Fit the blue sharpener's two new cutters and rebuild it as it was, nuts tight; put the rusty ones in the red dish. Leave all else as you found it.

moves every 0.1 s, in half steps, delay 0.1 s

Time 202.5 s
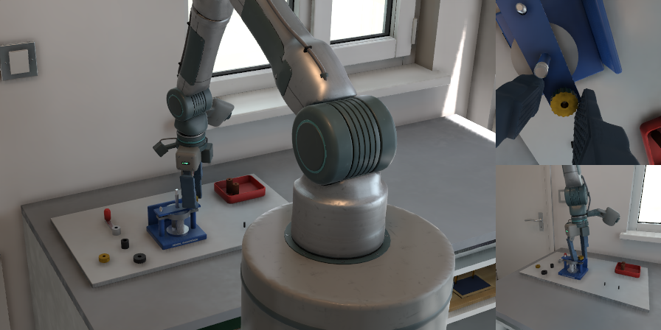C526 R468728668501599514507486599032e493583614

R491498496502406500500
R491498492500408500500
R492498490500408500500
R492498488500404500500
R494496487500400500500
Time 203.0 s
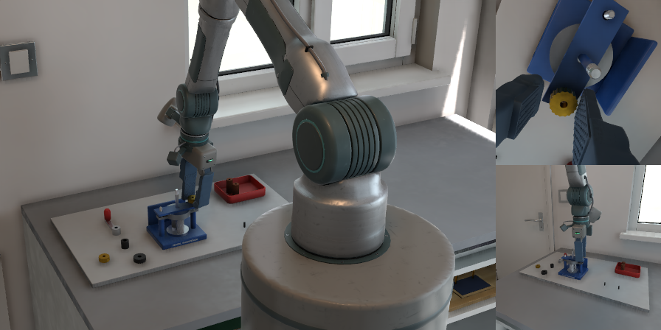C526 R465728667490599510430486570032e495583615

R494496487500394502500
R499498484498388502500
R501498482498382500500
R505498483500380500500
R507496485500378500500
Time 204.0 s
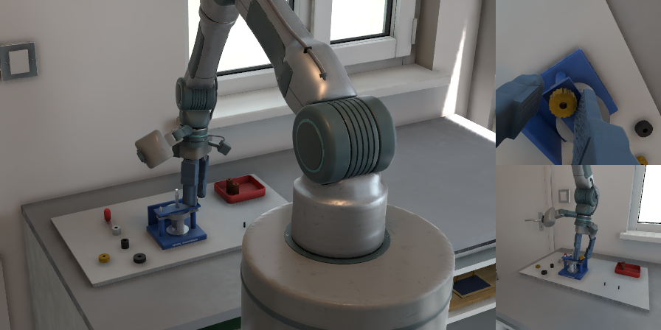C526 R467728660497599486476486404032e496587618

R514498503500396498480
R507498503500438498500
R500498500500494498500
R494498497500558500500
R491498496500602500500
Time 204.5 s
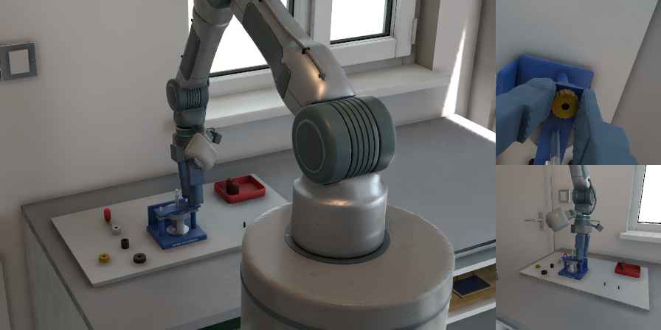C526 R469728661506599487542486410022e493588617

R488498498500620500500
R487498502500622500500
R489498504502620502500
R491498506502620500500
R492498509502620500500
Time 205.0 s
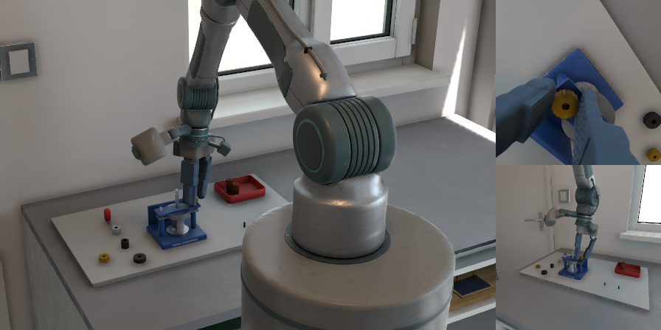C526 R466728661492599488444486418022e497587618

R496498511502620500500
R498498512502618500500
R502498513502616500500
R504498511502612500500
R506498511500606500500
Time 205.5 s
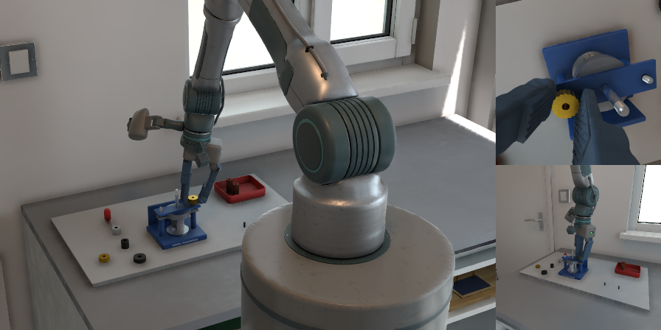C526 R464728664486599501402486512022e497584617

R508498510500600500500
R509498508502596500500
R511498506502592500500
R511498504500592500500
R512498502500592500500
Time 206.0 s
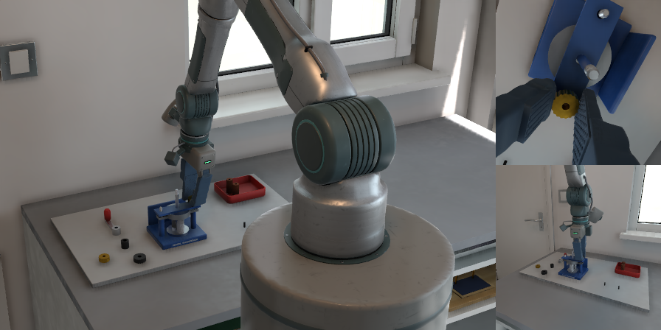C526 R466728667493599512450486585022e495582615

R514498501500594500500
R515498499500598500500
R513498496500586500500
R509498498500548500500
hold
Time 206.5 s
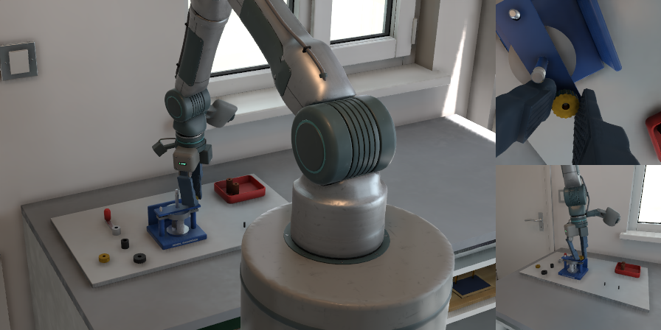C526 R468728667504599514530486594022e492583614

hold
R504498499500500500510
R504498501500494500500
R500498502500460500500
R493498505500422500500
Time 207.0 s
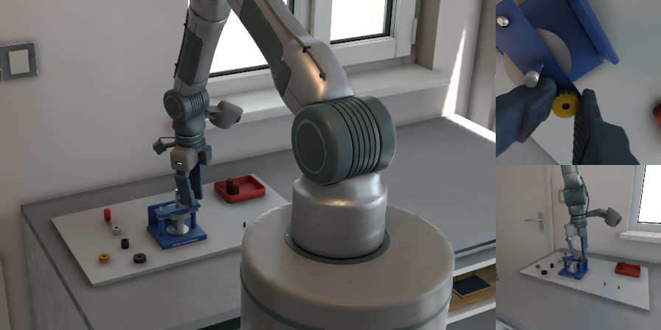C526 R469728667505599513535486593026e492583614

R487496502500404500500
R488496498500404500500
R489496496500408502500
R491498492500408502500
R492498490502408500500
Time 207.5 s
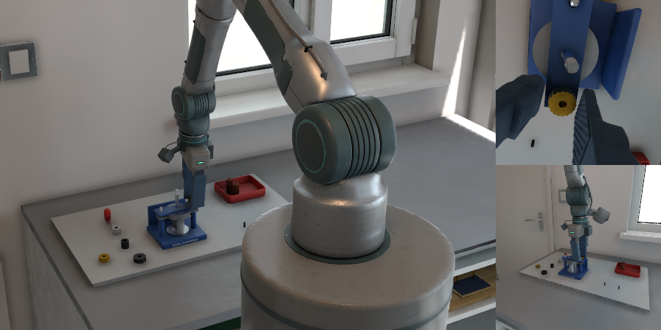C526 R466728668494599512459487590032e495583615

R492498488500404500500
R492498486500400500500
R494498487500396502500
R499496484500388502500
R503496482498382500500
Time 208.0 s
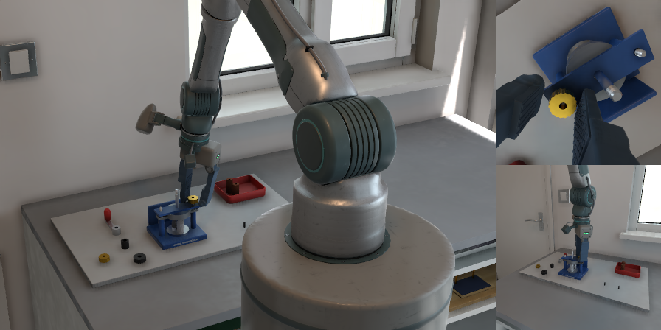C526 R464729665487599504404486524032e496583616

R505498483498380500500
R507498485500380500500
R511498486500380500500
R513498486498380500500
R514498491498380500500
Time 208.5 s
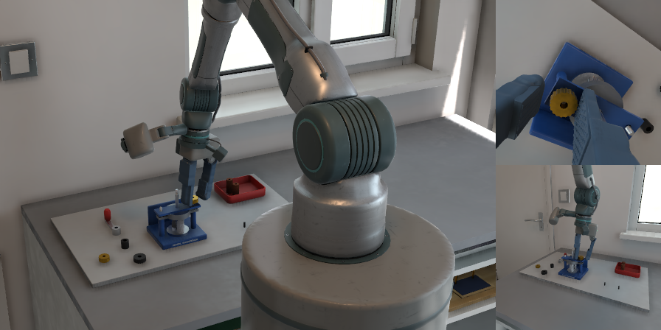C526 R465728661491599490435486425032e497586618

R515498495500380500500
R516498499500380498500
R516498503500392498481
R507498503500434498500
R502498500500488498500
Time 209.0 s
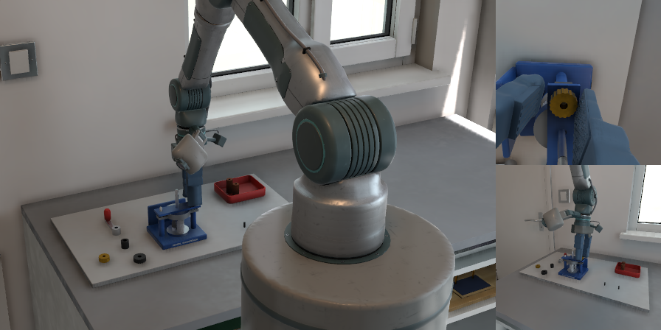C526 R469728661505599487535486407032e494588618

R494496497500552500500
R491496496500598500500
R488496498500618500500
R487496502500622500500
R489496504502622502500
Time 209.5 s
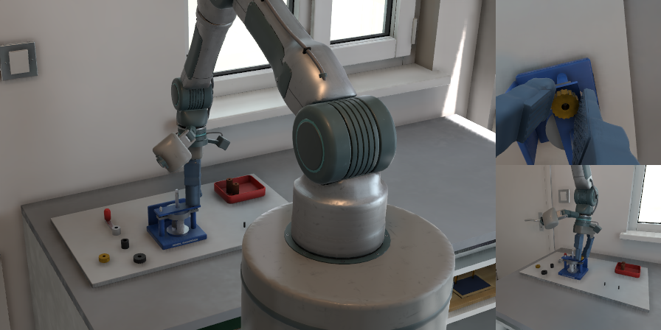C526 R467729661499599486488486402022e495588618

R491496506502620502500
R492496509500618500500
R496496511500620500500
R498496512502620500500
R502496513502618500500
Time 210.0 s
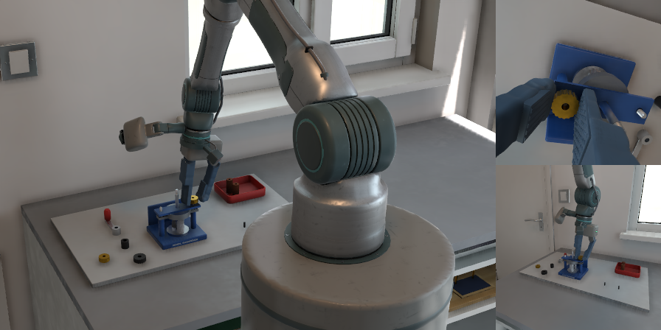C526 R465729663487599494406486468022e497585618

R504496513502612500500
R506496511502606500500
R508496510502600500500
R509496508500596500500
R511496506500592500500
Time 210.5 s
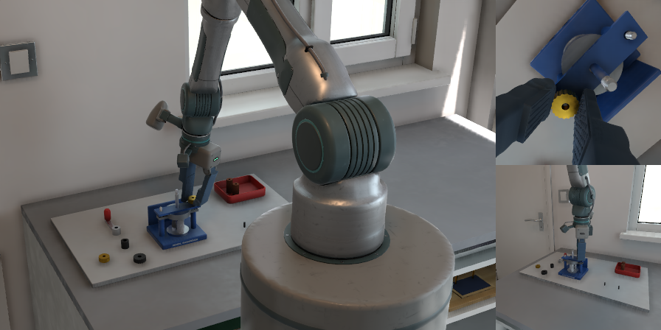C526 R465729666489599508423486562022e496583616

R511496504502592500500
R512496502500592500500
R512496500500594500500
R515496499500598500500
R513496496500588500510
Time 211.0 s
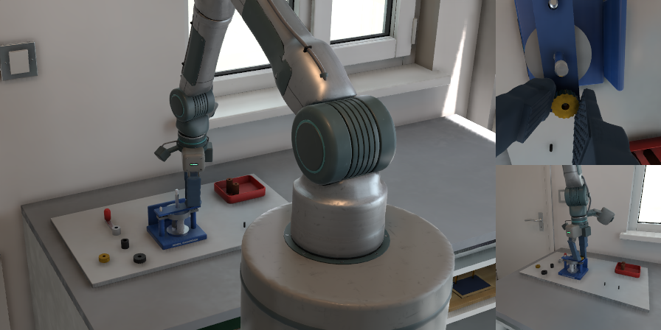C526 R467729667499599514496486599022e493583614

R509496498500552500500
R504496501500506500500
R498498502500454500500
R491498502500416500500
R488498500500404500500
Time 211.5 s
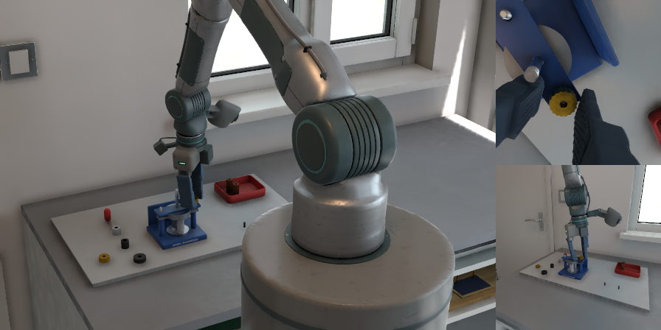C526 R469729668503599514523486596032e493583614

R488498498500406500500
R491498494500408500500
R491498492500406500500
R492498490500406502500
R492498488500404502500
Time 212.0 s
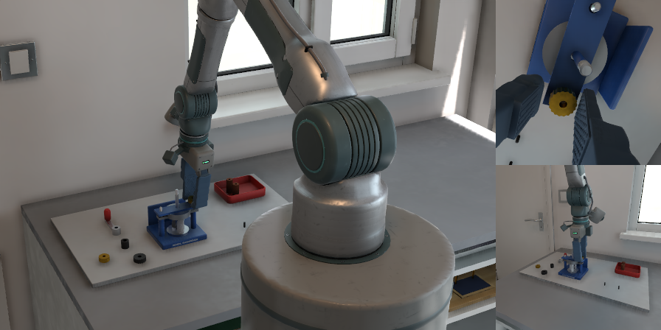C526 R466729667492599511441486580032e495583615

R494496487500400500500
R497496485500394500500
R499498484500386500500
R501498484500382502500
R503498484498380502500
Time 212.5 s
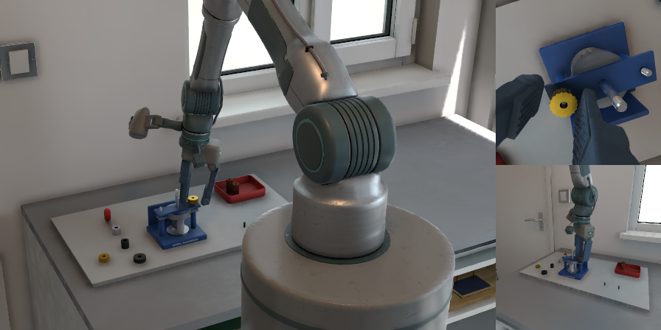C526 R464729664487599500401487499032e497584617

R509498483498380500500
R513498484500380500500
R514496489500380500500
R514496492500380498500
R515498497500380498500
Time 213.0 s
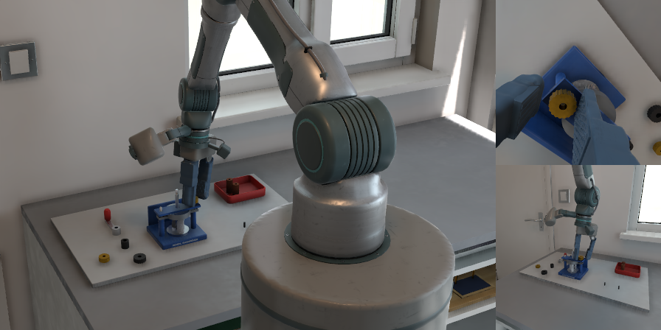C526 R466729661493599488457486411032e496587618

R516498499498380498500
R514498503498398498500
R508498502500444500500
R502498498500484500500
hold
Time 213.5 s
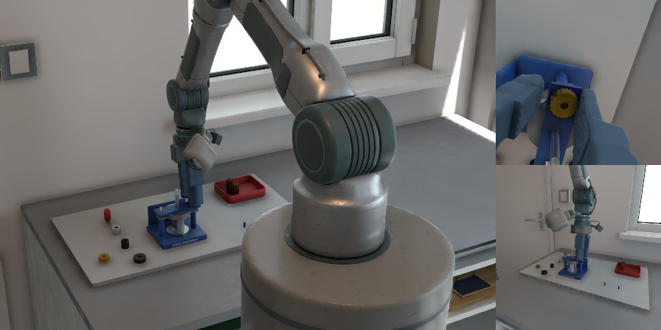C526 R469729661506599487544486411032e493588617

R500498498
hold
R500498498500500500481
hold
R500498500500504500500
R496496499500540500500
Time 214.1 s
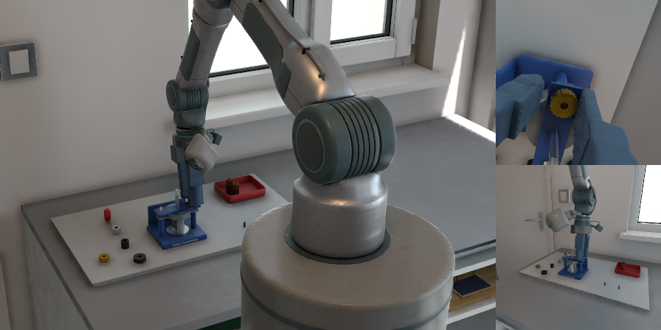C526 R469729661506599487545486412032e493588618

R493496497500588500500
R488496498502614500500
R488496500502620500500
R489496504500620500500
R491496506500620502500
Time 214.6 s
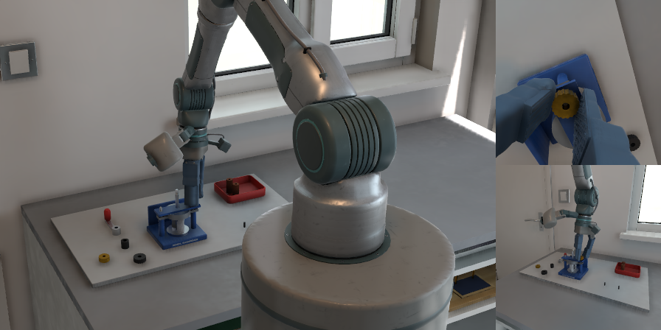C526 R467729661497599486472486405022e495588618

R492496509502620502500
R494498511502620500500
R498496512502618500500
R500496512502618500500
R502496511502614500500
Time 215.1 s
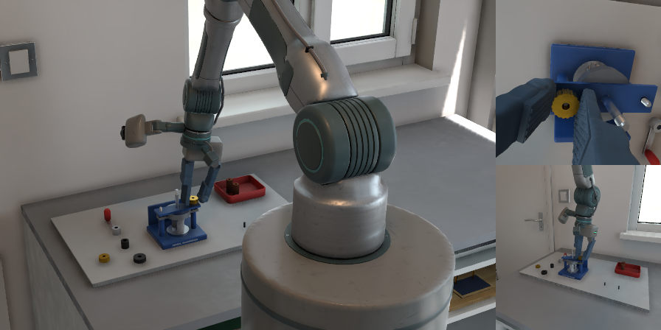C526 R465729663486599497403486482022e497585618

R504496511500608500500
R506496509500602500500
R509496508502596500500
R509496506502594500500
R511496504500594500500
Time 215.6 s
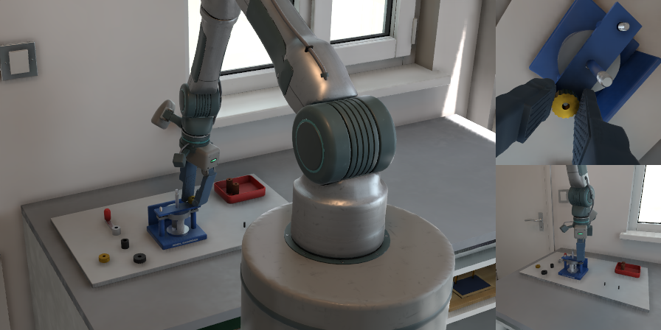C526 R465729666490599510431486571022e496583615

R512496502500592500500
R512496500500594500500
R513498498500598500500
R513498498500594500510
R509496498500562500500
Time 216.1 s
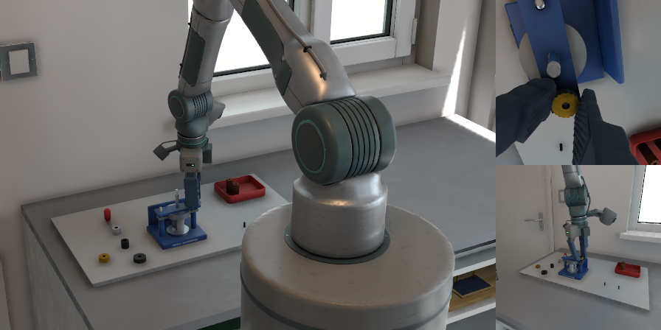C526 R468729667501599514509486599022e493583614

R504496501500522500500
R498498502500468500500
R491498502500424500500
R490498500500406500500
R490498498500406500500
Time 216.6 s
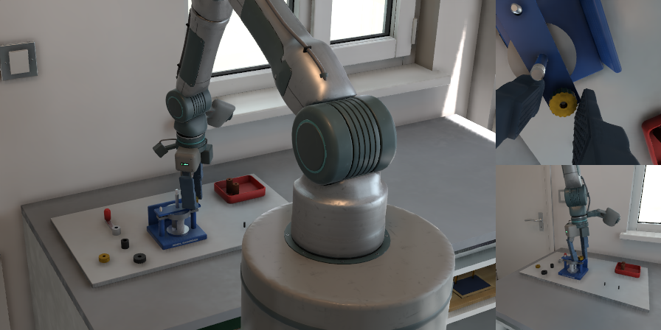C526 R468729668502599514510486598032e493583614

R491498496500406500500
R491496492500406500500
R492496490500408502500
R492498488500406502500
R492498488500400500500
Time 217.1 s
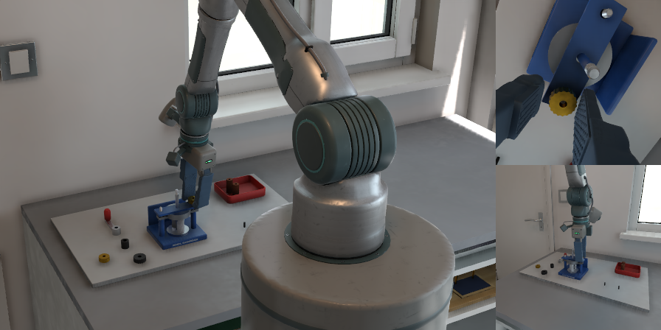C526 R465729667491599510432486572032e495583615

R494498487500396500500
R499498484500390500500
R501498482498382500500
R503498482498380500500
R507498485498380500500
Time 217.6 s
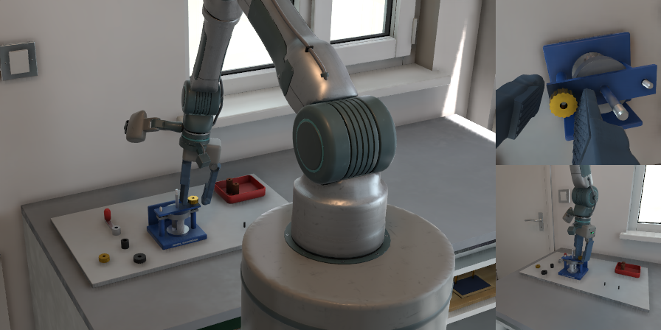C526 R464729663487599498402487484032e497584617

R511498486498380500500
R513496486498380500500
R514496491500380500500
R518498493500380500500
R516498499498380500500
